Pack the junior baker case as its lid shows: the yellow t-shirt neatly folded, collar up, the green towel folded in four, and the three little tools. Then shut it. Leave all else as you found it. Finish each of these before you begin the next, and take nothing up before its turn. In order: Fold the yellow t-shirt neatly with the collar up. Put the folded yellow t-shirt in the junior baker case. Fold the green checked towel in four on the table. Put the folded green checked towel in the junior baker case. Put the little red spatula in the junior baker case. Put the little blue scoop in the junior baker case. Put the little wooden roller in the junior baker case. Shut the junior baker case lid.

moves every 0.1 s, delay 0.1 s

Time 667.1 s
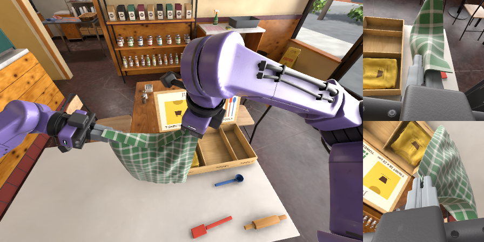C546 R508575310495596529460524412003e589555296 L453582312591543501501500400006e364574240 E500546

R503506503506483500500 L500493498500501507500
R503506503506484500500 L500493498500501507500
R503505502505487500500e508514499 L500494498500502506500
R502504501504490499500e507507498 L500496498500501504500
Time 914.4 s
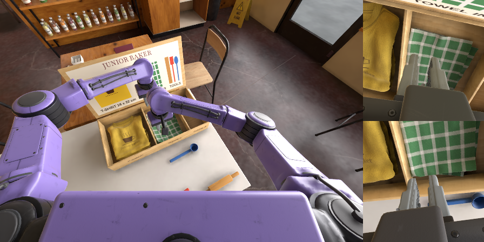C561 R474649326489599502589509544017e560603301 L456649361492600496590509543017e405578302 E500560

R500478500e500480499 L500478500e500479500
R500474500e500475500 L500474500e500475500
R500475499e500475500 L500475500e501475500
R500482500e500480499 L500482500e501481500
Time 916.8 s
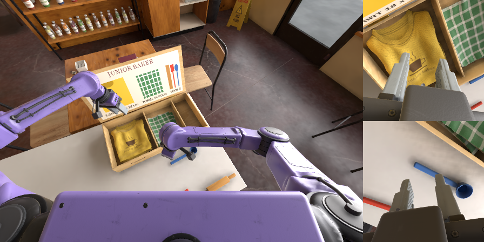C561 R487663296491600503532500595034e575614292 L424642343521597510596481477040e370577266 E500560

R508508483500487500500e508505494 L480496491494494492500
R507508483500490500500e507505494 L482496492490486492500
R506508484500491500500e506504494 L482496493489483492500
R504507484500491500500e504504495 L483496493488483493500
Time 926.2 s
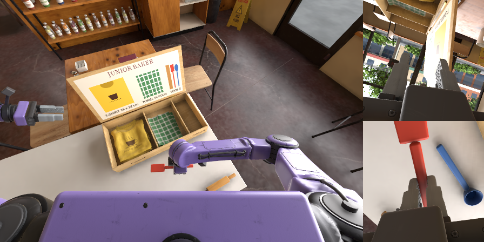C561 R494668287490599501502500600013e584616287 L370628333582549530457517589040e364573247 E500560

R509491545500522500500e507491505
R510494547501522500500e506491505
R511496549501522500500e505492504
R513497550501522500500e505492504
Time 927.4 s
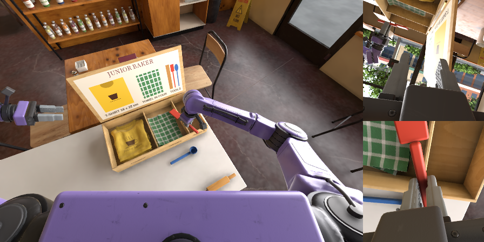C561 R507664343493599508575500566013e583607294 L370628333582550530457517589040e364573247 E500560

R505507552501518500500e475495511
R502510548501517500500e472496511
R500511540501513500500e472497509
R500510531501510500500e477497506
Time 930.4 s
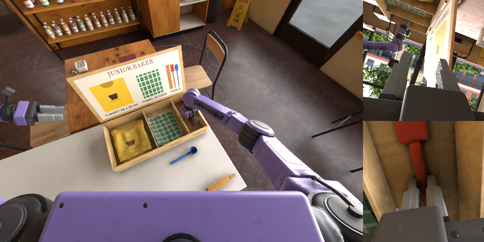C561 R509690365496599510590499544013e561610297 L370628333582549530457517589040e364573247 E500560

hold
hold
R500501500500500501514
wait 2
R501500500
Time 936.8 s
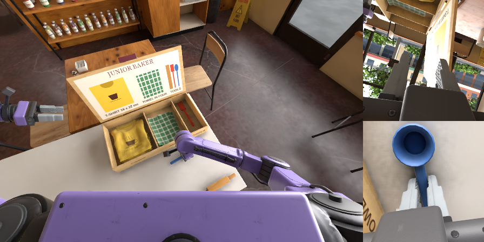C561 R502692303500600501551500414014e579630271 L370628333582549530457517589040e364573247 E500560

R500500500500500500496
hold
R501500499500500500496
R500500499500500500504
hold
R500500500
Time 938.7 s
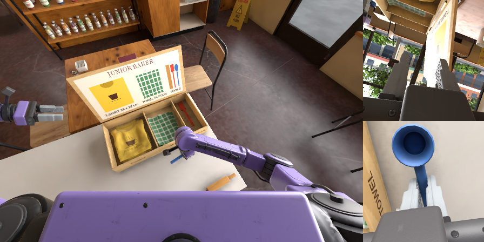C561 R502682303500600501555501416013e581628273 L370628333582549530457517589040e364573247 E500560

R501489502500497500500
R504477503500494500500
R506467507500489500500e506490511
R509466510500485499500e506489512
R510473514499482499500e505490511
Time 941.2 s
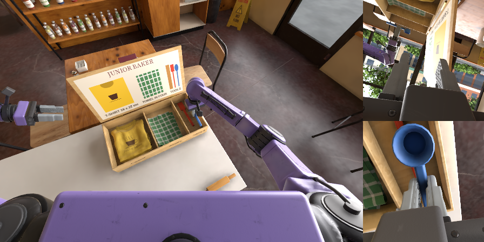C561 R518669359506600503591493540013e569612294 L370628333582550530457517589040e364573247 E500560

hold
R500500501500499500500
hold
hold
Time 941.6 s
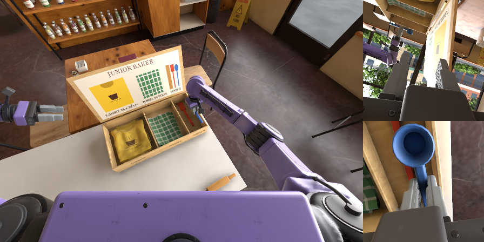C561 R518669361507600503590493544013e569611295 L370628333582549530457517589040e364573247 E500560

R500504500
R500508500
R501514500
R501518500
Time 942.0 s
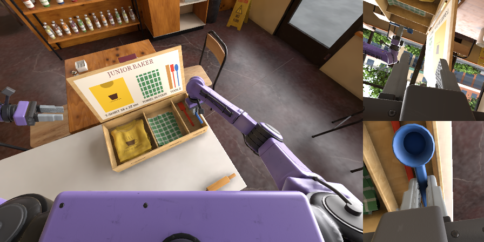C561 R518672361506600503590493544013e568612295 L370628333582549530457517589040e364573247 E500560

R501521500
R500523500e494507496
R500524500e492507496
R500524500e492506496
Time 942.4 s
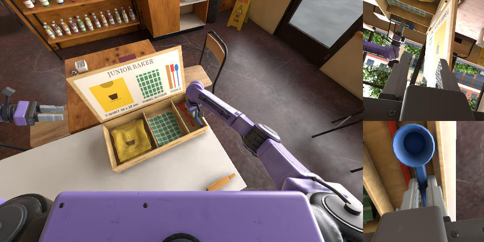C561 R518680361506600503590493544013e566613294 L370628333582550530457517589040e364573247 E500560

R501523500e493504497
R501521500
R500518500
R500513500
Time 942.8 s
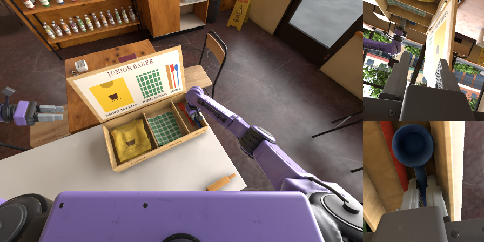C561 R518688361507600503590493544013e563615293 L370628333582550530457517589040e364573247 E500560

R500508500
hold
hold
hold
hold
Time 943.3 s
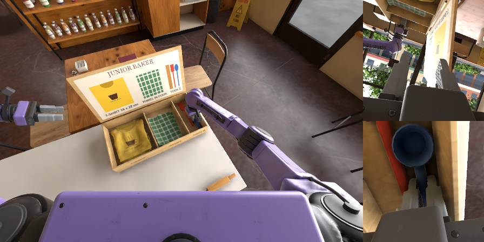C561 R518690361506600504590493544013e563615293 L370628333582549530457517589040e364573247 E500560

hold
R501500500
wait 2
R501500500500500500510
R501500499500500500505
hold
R501500500
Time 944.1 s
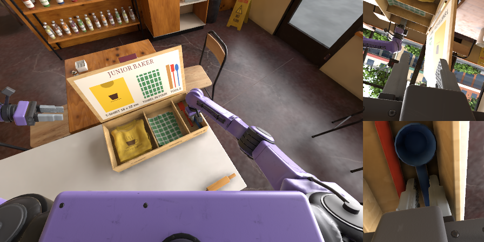C561 R519690361506600504590493544018e563615293 L370628333582549530457517589040e364573247 E500560

R501500500 L501499501
hold
R500500500 L500500500
hold
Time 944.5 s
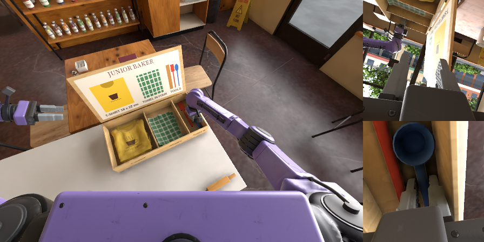C561 R519690361506600503590493544018e563615293 L370628333582549530457517589040e364573247 E500560

hold
hold
R499491500
R499482499
R498469499e510498501
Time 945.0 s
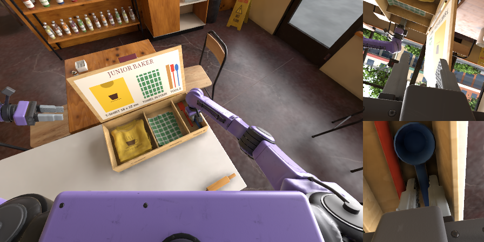C561 R518687361506600504590493544018e564614293 L370628333582549530457517589040e364573247 E500560

R498461498e511497502
R497453496499499501500e512495503
R497452494499498501500e513493503
R498465495
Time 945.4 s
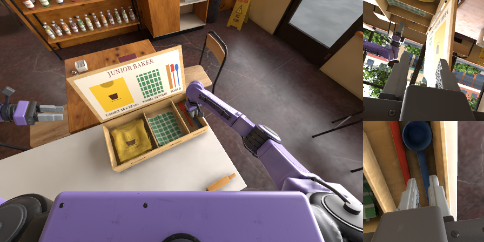C561 R517671360505600504589494545018e569613294 L370627333582549530457517589040e364573247 E500560

hold
hold
hold
hold
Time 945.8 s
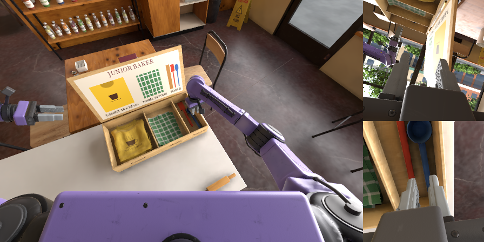C561 R517667359505600503589494545018e570612294 L370628333582549530457517589040e364573247 E500560

R500495486498494501528
R501491472496487501500
R505492459495482502500e526509487
R507495454495480501500e527510484
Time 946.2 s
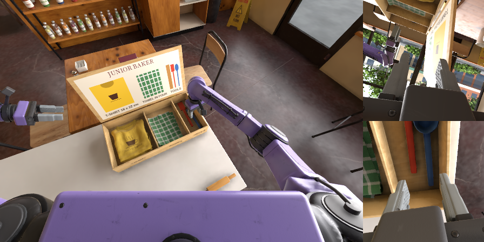C561 R517665351504600500583497556046e575613292 L370628333582549530457517589040e364573247 E500560

R508498455495479501500e526510483
R507500459495479501500e522507485
R506502462495479501500e519505487
R506503464495479500500e517504487
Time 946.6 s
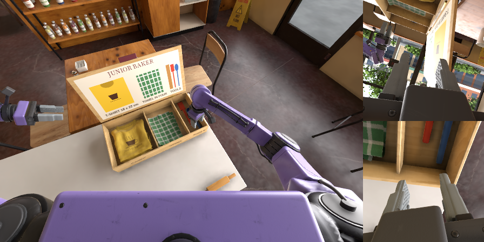C561 R520665336503600496566501576046e584616286 L370627333582549530457517589040e364573247 E500560

R506503465495479500500e516503488
R507503466495479500500e515503488
R507503466495479501500e515503488
R508504466495479501500e515503487
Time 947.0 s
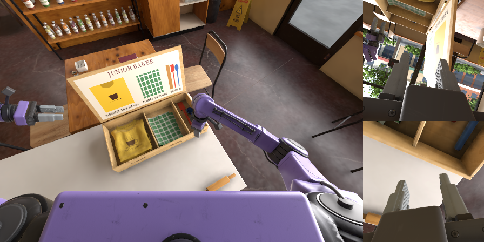C561 R522666324504600492544506590046e590618282 L370628333582549530457517589040e364573247 E500560

R508504466496479501500e515503487
R510505465496479500500e515502486
R511505464496479500500e516502485
R512505462495479501500e516501483
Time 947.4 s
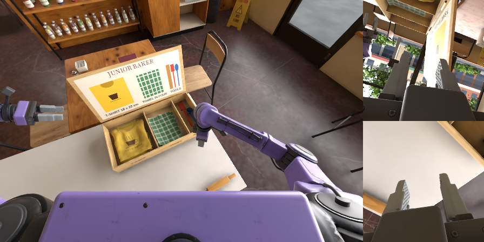C561 R525667312505599488519510598046e595618277 L370628333582549530457517589040e364573247 E500560

R514506460495480501500e518501480
R516508457495480501500e520500477
R518511454494480501500e521501474
R519513451494480502500e522499472
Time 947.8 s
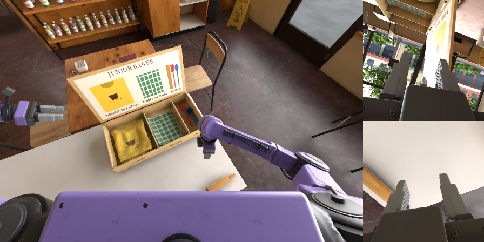C561 R530670296507598484493516598046e602619268 L370628333582549530457517589040e364573247 E500560

R520514450494480502500e522498470
R520515450494480502500e522495470
R520515454495481502500e520494471
R518515458496483502500e518493473
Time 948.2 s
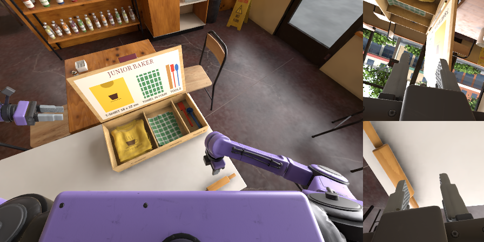C561 R537675279509597480469522592046e610617258 L370628333582549530457517589040e364573247 E500560

R515513467497487502500e515493478
R511510475498490502500e511493484
R507507486
hold
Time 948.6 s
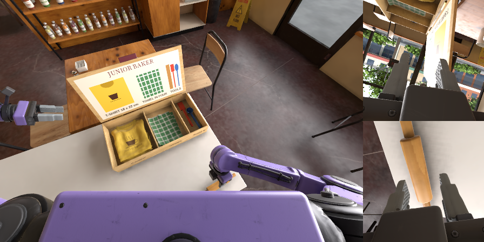C561 R542679269509597478456523587046e614615251 L370627333582549530457517589040e364573247 E500560

hold
R500500500
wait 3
R501503499
R502507497
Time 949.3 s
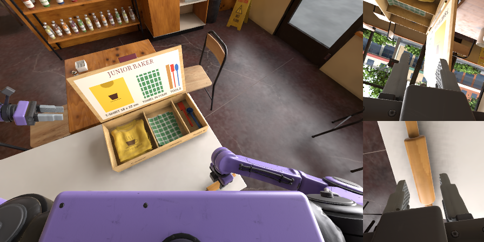C561 R542680268509597478456524586046e614615251 L370627333582549530457517589040e364573247 E500560

R503512496
R504515495
R504517496
R503517496e499503493
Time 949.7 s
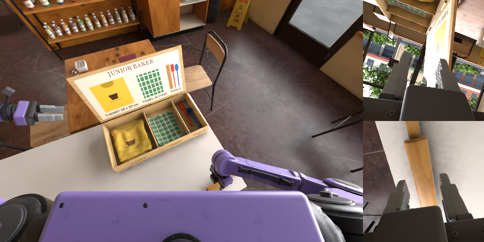C561 R543685267510597478456524586046e615615249 L370627333582549530457517589040e364573247 E500560

R502515496e498504493
R501512497
hold
hold
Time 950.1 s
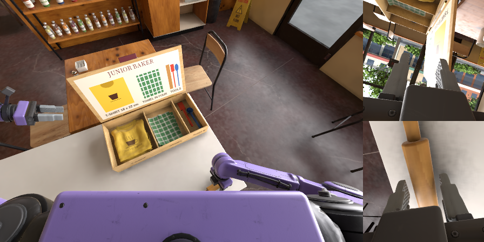C561 R544689266510597478456524586046e614616247 L370627333582549530457517589040e364573247 E500560

R500501500
hold
hold
R500500500500500500493
hold
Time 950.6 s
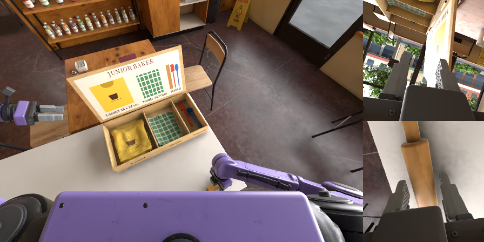C561 R544690266510597478456524586046e614616247 L370627333582549530457517589040e364573247 E500560

R500500500500500500493
hold
R500500500500500500493
hold
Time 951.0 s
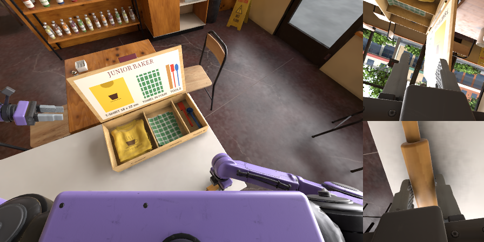C561 R544690266510597478456524586031e614616247 L370627333582549530457517589040e364573247 E500560

R500499500500500500493
hold
R500500500500500500493
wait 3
R500491502
R498481505
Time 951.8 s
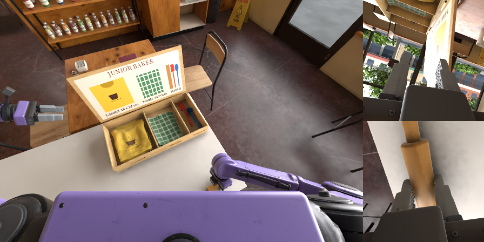C561 R544689266510597478456524586031e614616248 L370627333582549530457517589040e364573247 E500560

R495472511500503500500e501497509
R492468517500506500500e498499513
R488467528500511500500e493502519
R485469537500514499500e488503526
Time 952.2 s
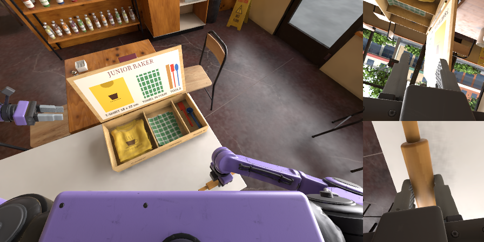C561 R541678272508597478462523589031e614615252 L370627333582549530457517589040e364573247 E500560

R483473542500517500500e485503529
R484479542500519500500e485502528
R485483539500520500500e487501525
R486485537500520500500e487500523
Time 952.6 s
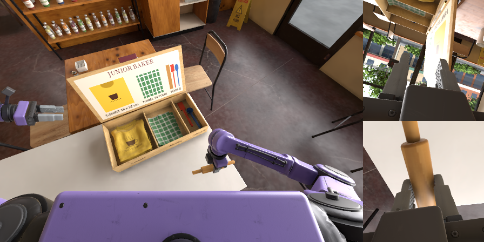C561 R536670286503597476483524596031e609616262 L370628333582550530457517589040e364573247 E500560

R486486536500520501500e488500521
R487488536500521501500e488499520
R487490536500521500500e488500519
R487491536501521500500e486499518
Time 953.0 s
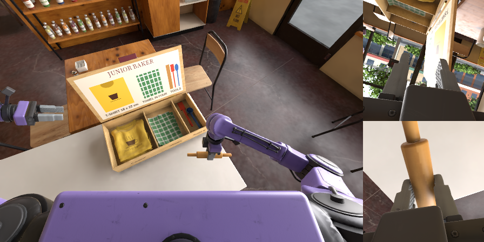C561 R531665300497597476508524597031e604616270 L370627333582550530457517589040e364573247 E500560

R486493536501520500500e485500517
R487495537501521500500e485500516
R486496537500521501500e484501516
R486497538500521501500e483500516
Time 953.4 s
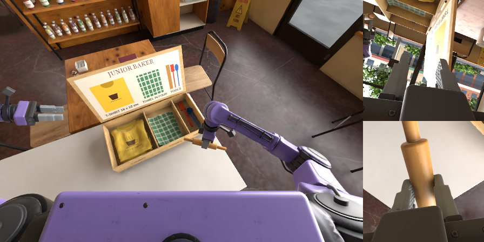C561 R526664313491597478532524591031e599616276 L370628333582550530457517589040e364573247 E500560

R487497538501520500500e483500516
R487497538501520500500e482499515
R487497539501521500500e481499515
R486498539501521500500e479498515
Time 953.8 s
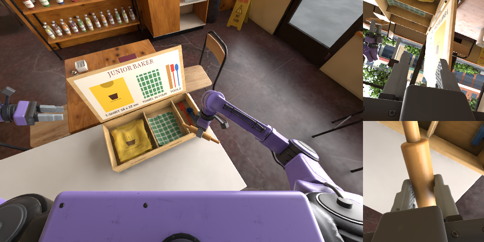C561 R521663327486597481554524580031e592616282 L370628333582550530457517589040e364573247 E500560

R485498540501521500500e478498516
R484499540501521500500e476497516
R483499541501520501500e474496517
R482501542501520501500e475491519
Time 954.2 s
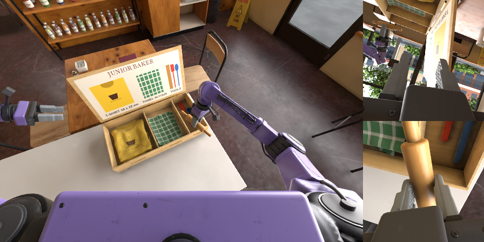C561 R515662341481597485573524563031e583614288 L370628333582550530457517589040e364573247 E500560

R482507541501518500500e474487520
R483512540501517500500e471488518
R486514534501514500500e472492513
R489512527501510500500e476495508
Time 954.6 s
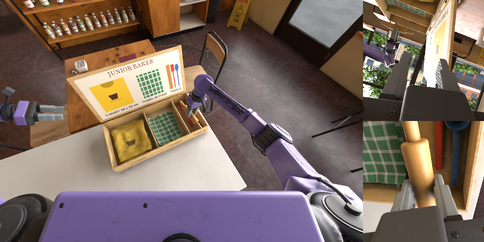C561 R509666355478597489585524546031e573610295 L370628333581550530457517589040e364573247 E500560

R493507516502506500500
hold
hold
hold
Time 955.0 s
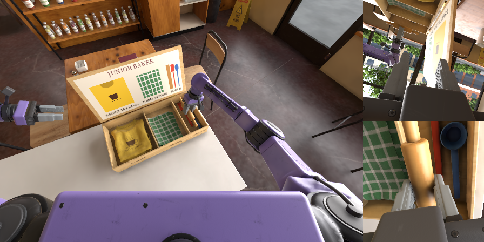C561 R507667359478597492588524542031e569610296 L370627333582549530457517589040e364573247 E500560

hold
R500504500
R499508500
R499513500
